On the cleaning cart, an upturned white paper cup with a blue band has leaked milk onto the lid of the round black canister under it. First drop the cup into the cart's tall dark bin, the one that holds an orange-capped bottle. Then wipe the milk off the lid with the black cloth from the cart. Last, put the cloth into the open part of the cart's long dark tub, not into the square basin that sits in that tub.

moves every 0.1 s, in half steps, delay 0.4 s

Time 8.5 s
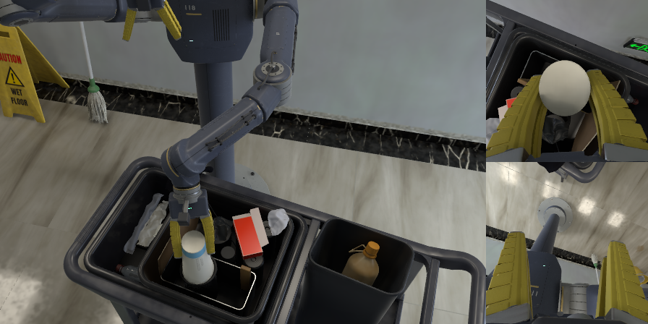C551 R439688516500600500400500495110e358656506 L472754385507585447401500486059e522703484

hold
hold
hold
L500472500
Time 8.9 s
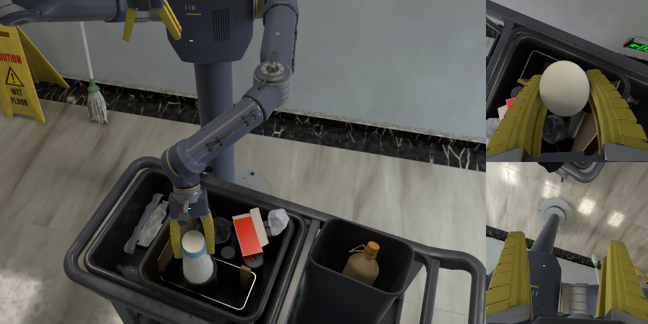C551 R439688516500600500400500495110e358656506 L472754385507585447401500486058e522703484

L506444501
L522428503
L540428505500498502500
L567440509497494504500
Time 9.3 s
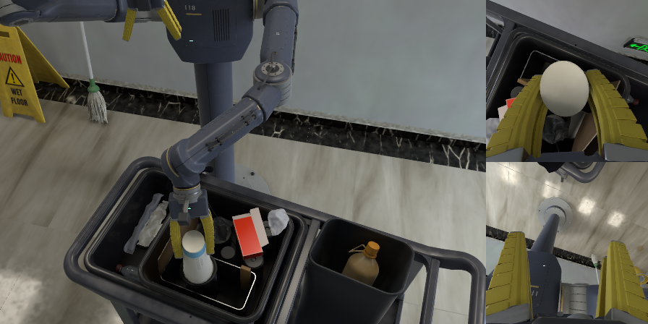C551 R439688516500600500400500495110e358656506 L472754385507585447401500486057e522703484

L589458516495492505500
L605476516495492505500e616490509
L607488516497492504500e611500515
L607492516497492504500e605502518
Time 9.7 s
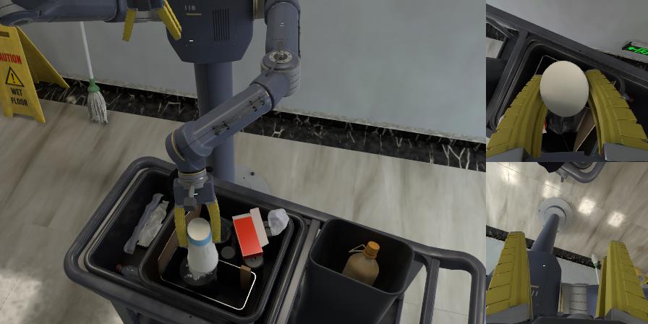C551 R439688516500600500400500495110e358656506 L478738386507584447401499485056e527694484

L607494516496492503500
L609496517495492505500
L607498516495492505500
L607500518497490504500
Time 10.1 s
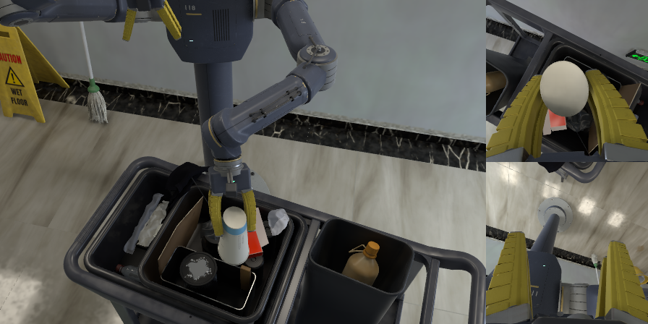C551 R439688516500600500400500495110e358656506 L500733389508583444402496479056e551691486

L607502518498492502500
L607504516496492503500e580516539
L607508516496492503500e577522541
L607510516496492503500
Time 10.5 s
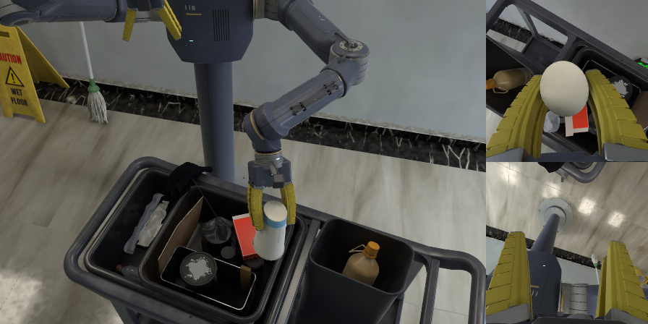C551 R439688516500600500400500495110e358656506 L523733393509581442404491474056e573691492

L605510516496492501500
L603510516496492501500
L595510515496492503500
L575508512496494503500
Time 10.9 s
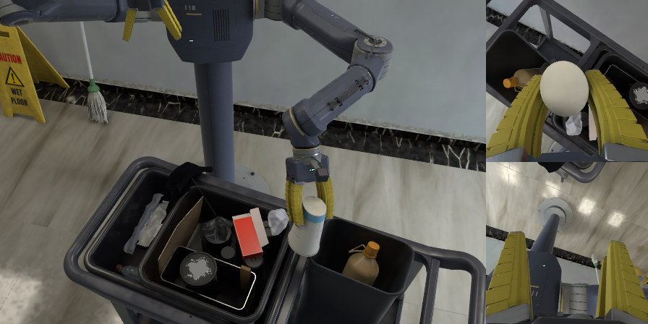C551 R439688516500600500400500495110e358656506 L546734397510579440406488468056e590694500

L551506509
L524502505498498500500
L506500501
hold
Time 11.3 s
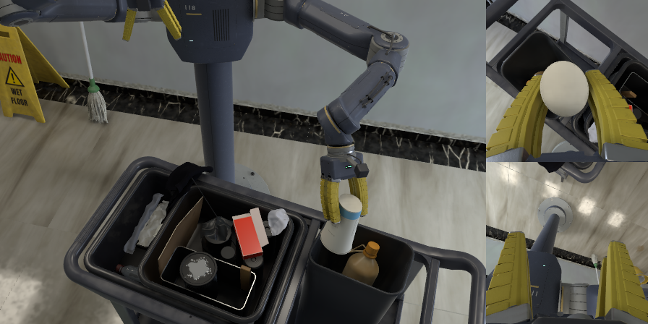C551 R439688516500600500400500495110e358656506 L568736400512577438408485463056e604697510

hold
L495522495
L489546490
L484568486
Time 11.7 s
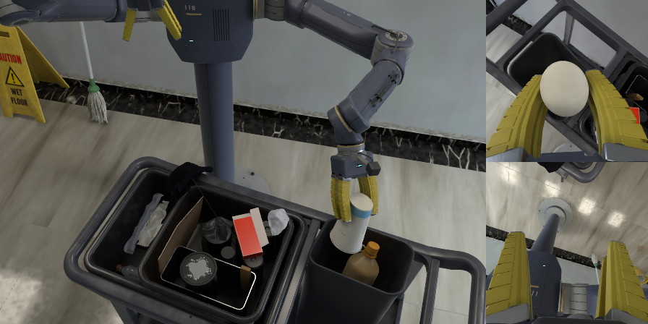C551 R439688516500600500400500495110e358656506 L572736401513576437409484463056e608699513

L480574485
L478574485
L480568485
L481556489
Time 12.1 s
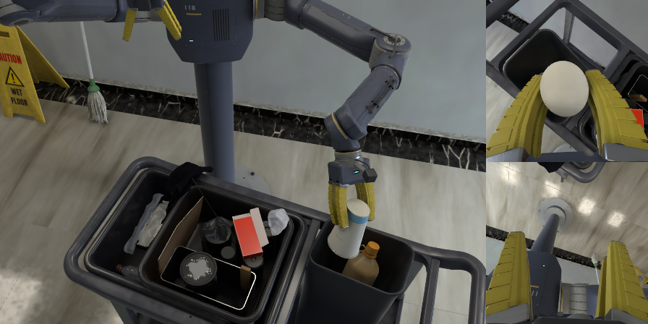C551 R439688516500600500400500495110e358656506 L571743399513576437409484462056e607701512

L485542492500500500529e485530490
L493522495
L498508500
hold
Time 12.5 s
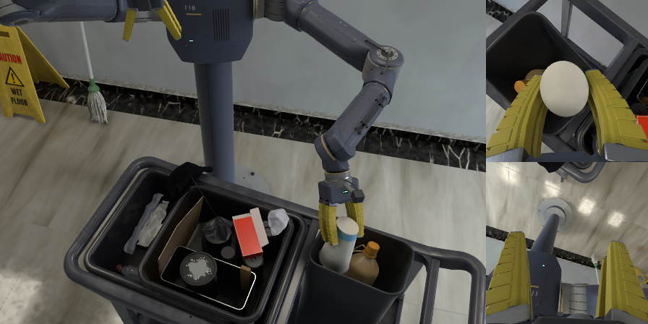C551 R439688516500600500400500495110e358656506 L566758396513577437409484462056e603709509

hold
hold
hold
hold
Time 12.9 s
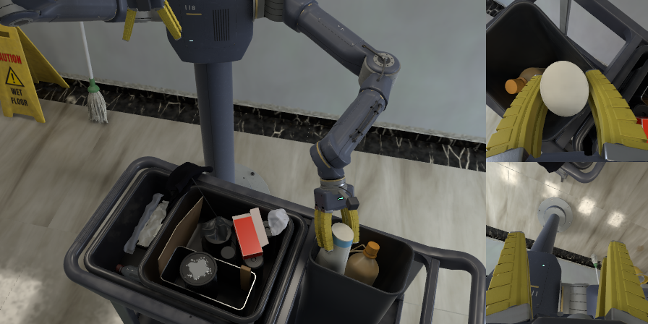C551 R439688516500600500400500495110e358656506 L565762395513576437409484462061e601713507

hold
hold
hold
hold
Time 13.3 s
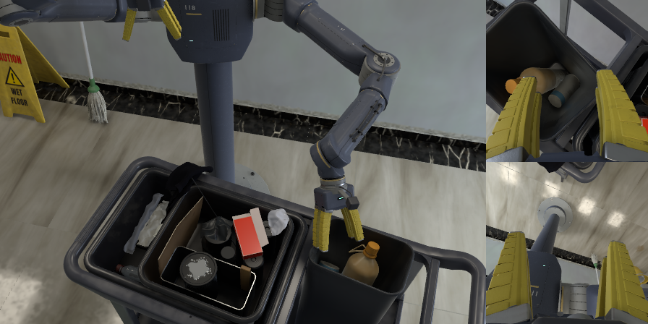C551 R439688516500600500400500495110e358656506 L565762396513576437409484462086e601713507

hold
hold
R508522489500504500500 L497476510
R515546478500508500500 L493450519
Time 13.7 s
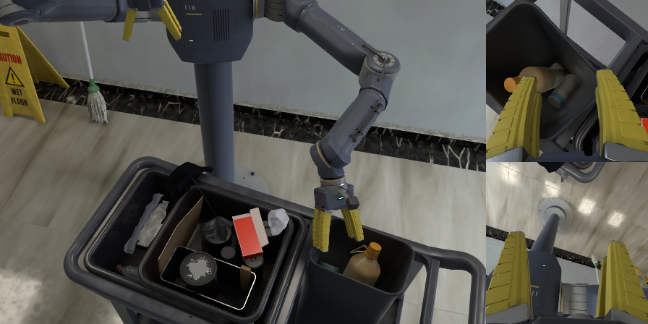C551 R439688516500600500400500495110e358656506 L565762396513576437409484462086e601713507

R523568467500510500500 L488428533
R528580459500512500500 L480424544502500500497
R530588456500514500500 L474438543509496505500
R530590456500514500500 L473460537521492511493
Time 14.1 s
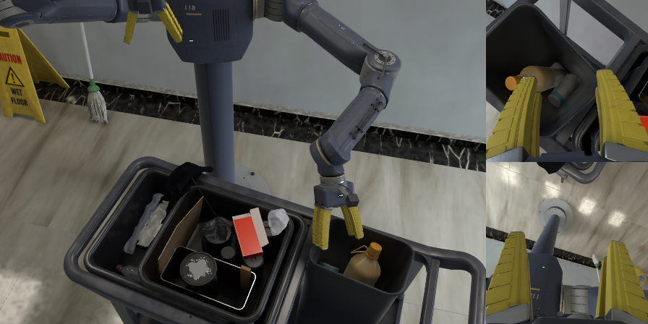C551 R440691514500600500400500497110e358657505 L565759397513576437409484462086e602712508

R530590456498514500500 L474476531526490516500
R530588456498514500500 L474482529528488516489
R530588456498514498500 L472488531530488518500
R530590454498514498500e522566473 L470488530530488518495
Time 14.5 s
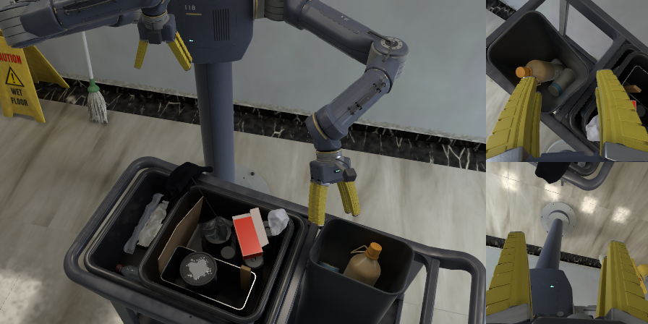C551 R446709505500600501400500507110e362667497 L560745405512579440410484460086e605702510

R530590456498514500500e524568475 L467492532530488518500
R530588456498514500500 L467494532530488518496
R530588454498514500500 L466496532530488518500
R530588454498514500500 L465496534530488516495
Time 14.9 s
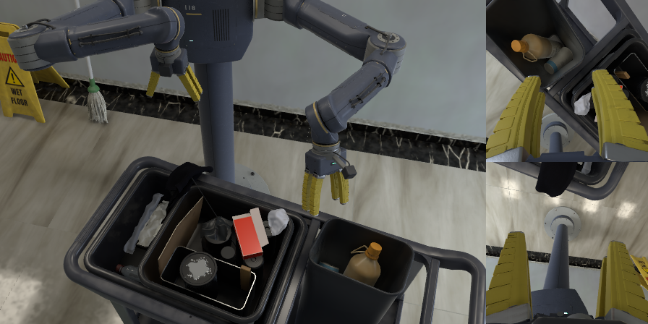C551 R453728496500600501401500517110e367680491 L554741412506591459416482449073e601696507

R528586455498514498500 L465496534530488516500
R525578461498512498500 L465496534528488518496
R520560470498510500500 L465494534528488518500
R515538478498506500500 L465496534530490518495
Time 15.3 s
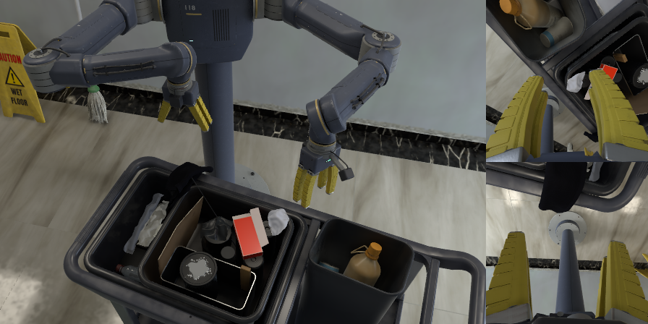C551 R459747486499600500404499527110e373693485 L547740419496598480423484438066e596693504

R506518489e504520499 L463496533530490518500
L463496533530488518496
L467496532528488516500
L470496528524490515500
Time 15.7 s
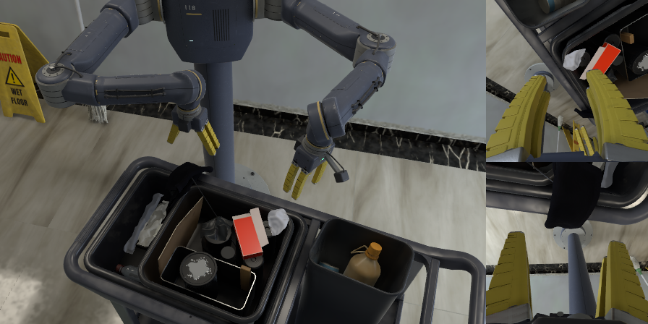C551 R464763479499600500406499535110e378704483 L540739426484599500431489428058e592692501

R500500500 L477498521519492513500
L486498514513494508500
L493498507508498503500
L497500504504500503497
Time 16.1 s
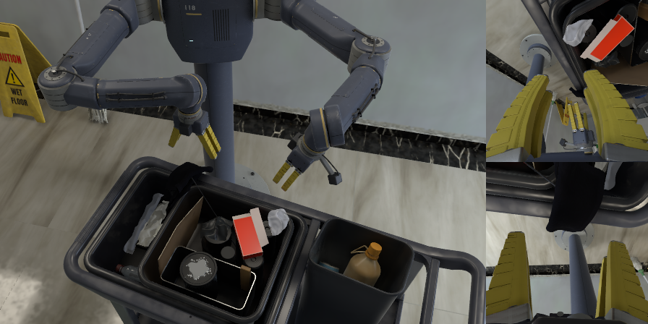C551 R465764478500600500406500535110e379706483 L532738433472594518438497421053e588693499

hold
hold
hold
hold
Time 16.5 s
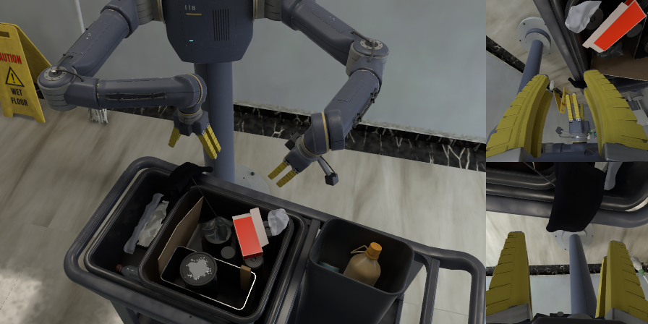C551 R465764478500600500406500535110e379706483 L529737436466591525441501419053e587695498

hold
R502520498 L479508507501496504500e502522498
R504540499500502500500 L457516519505494511497e502542498
R504554499 L440526526510492517500
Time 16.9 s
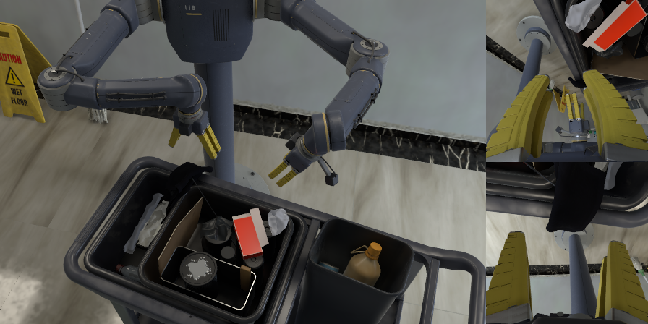C551 R465764478500600500406500535110e379706483 L529737436466590525441500419050e587695498

R504558499 L427530531511488522497
R504562499 L419534534513488522500
R504560499500500500500 L417534535513488524497
R504548501 L417534535513488526500
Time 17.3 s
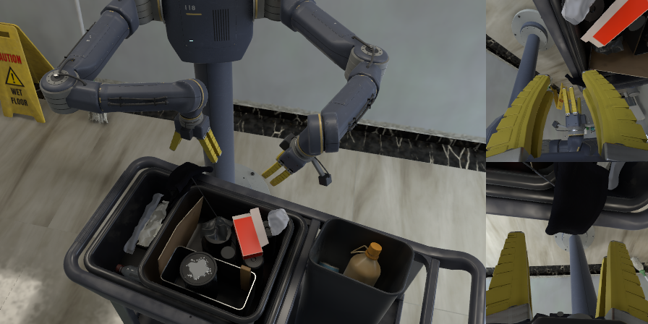C551 R465769478500600500407500536110e379709482 L523740439461588526443499418048e587700498

R502534500 L425530534511488524500
R500518498 L453518522508492515500
R500506500 L483506508
hold
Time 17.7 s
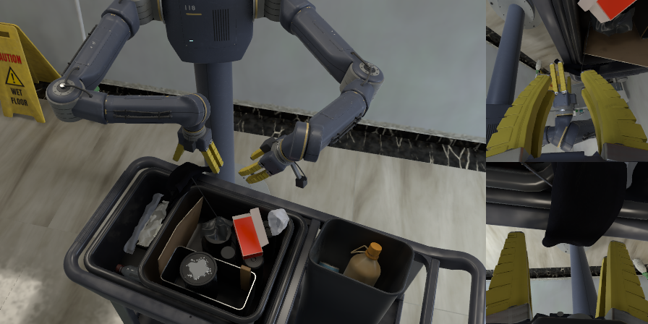C551 R466782478500600500407500536110e380717483 L506747446445578530451499413044e587714498

R500500500500500500460
R500500500500500500460
R500500500500500500460 L500500500
hold
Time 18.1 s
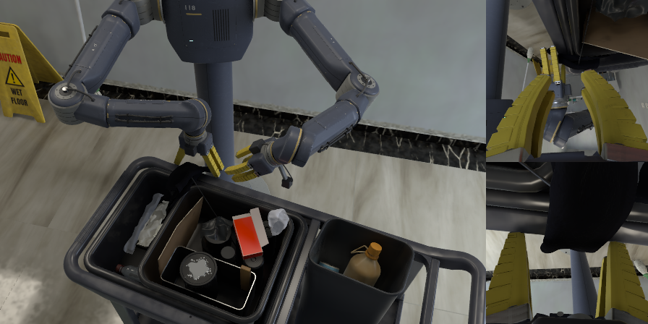C551 R467786478500600500407500536110e381720483 L498750450437571531456499410044e586725499

R500500500500500500460
R500500500500500500460
R500500500500500500460
R500500500500500500490
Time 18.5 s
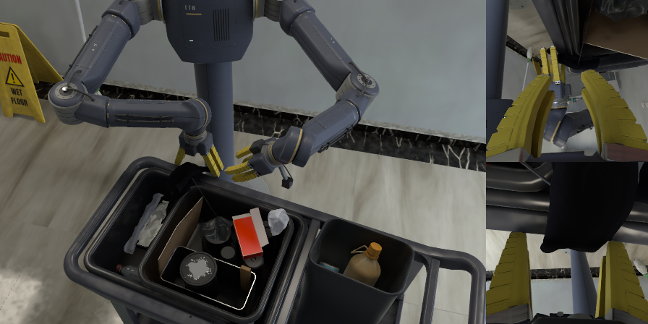C551 R467786478500600500407500536103e381720483 L498750450437571531456499410044e586725499

R500500500500500500490
R500500500500500500490
R500502500500500500490
R500500500500500500490
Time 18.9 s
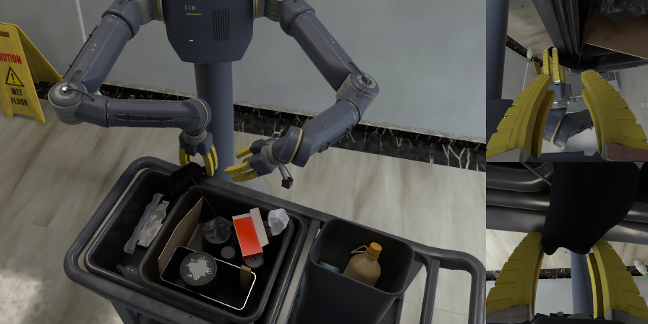C551 R467786478500600500407500536069e381720483 L498750450437571531456499410044e586725499

R500500500500500500490
R500500500500500500490
R500500500500500500490
R500500500500500500490
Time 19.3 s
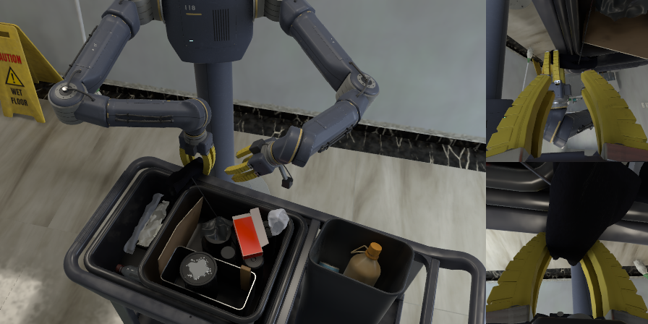C551 R467786478500600500407500536042e381720483 L498750450437571531456499410044e586725499

R500500500500500500490
R500500500500500500490
R500500500500500500491
R500500500500500500493
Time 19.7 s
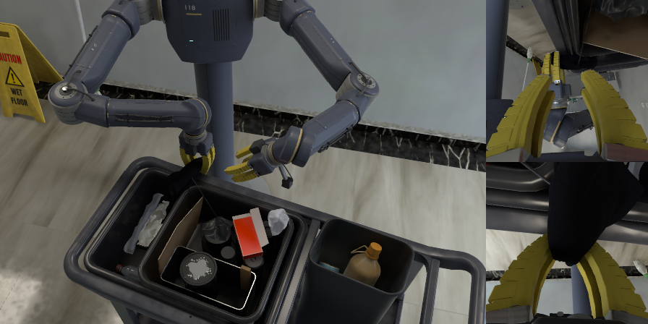C551 R467786478500600500407500536024e381720483 L498750450437571531456499410044e586725499

R500500500500500500494
R500500500500500500495
R500500500500500500495
R500500500500500500495
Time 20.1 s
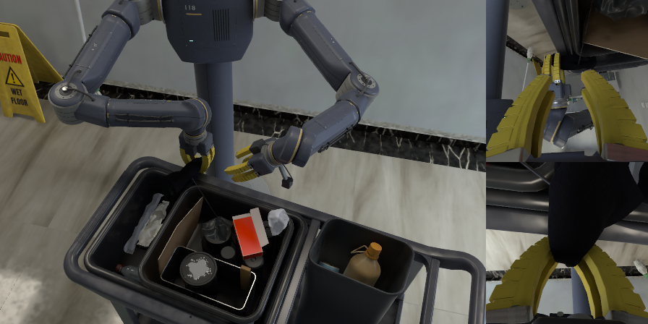C551 R467786478500600500407500536011e381720483 L498750450437571531456499410044e586725499

hold
hold
R494478503501500492500 L485506506501498504497
R485454506504500484500e453498516 L470512512505496509500
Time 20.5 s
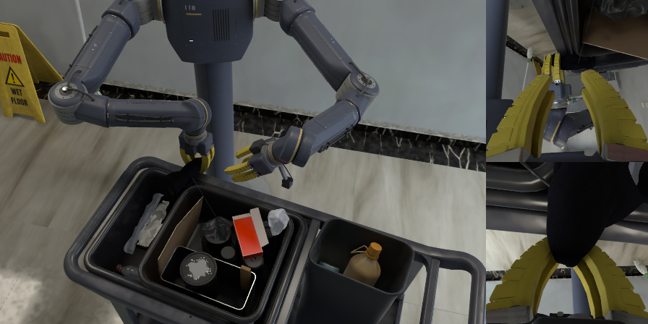C551 R467786478500600500407500536009e381720483 L498750450437571531456499410044e586725499

R479436509505500478500e437498522 L459516517507494511500
R476430511507500477500e432496527 L457516517509492511500
R474426511507500475500e429498531 L464514515507494511496
R474430511508502471500e427504537 L474510513505496509500
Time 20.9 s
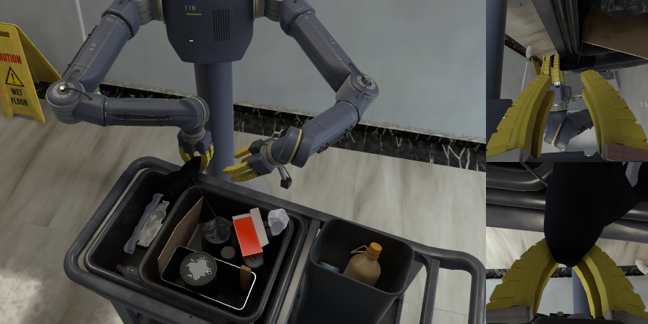C551 R466782478503600500407503537009e379720483 L496751450435569531456499410044e586726499

R474434513508504469500e426512543 L487504506
R474436513508504469500
R477448509507504475500
R483462508505502480500
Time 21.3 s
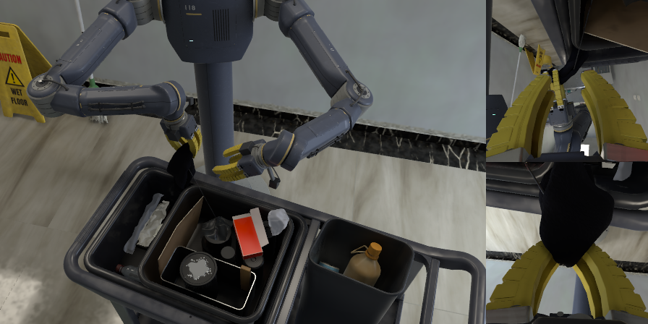C551 R460767480521598505409518537008e365719489 L488754454429563531460500408044e584735500

R491480505502502488500
hold
hold
hold
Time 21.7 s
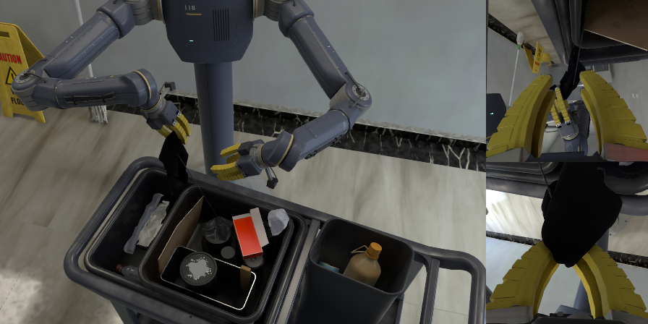C551 R455755483541591509416534542008e351721497 L487754454428562531461500408041e584736501

hold
hold
hold
hold
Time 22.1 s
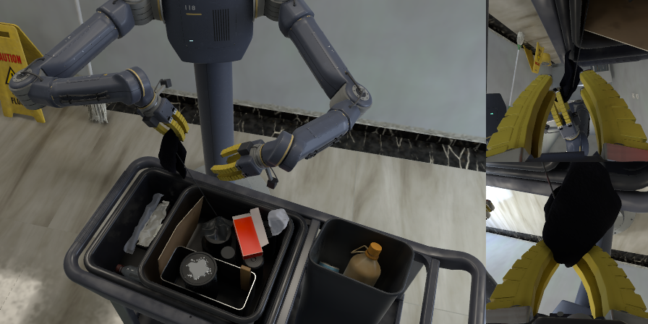C551 R455753483544589509417537542008e348722500 L487754454428562531461500408041e584736501

hold
hold
hold
hold
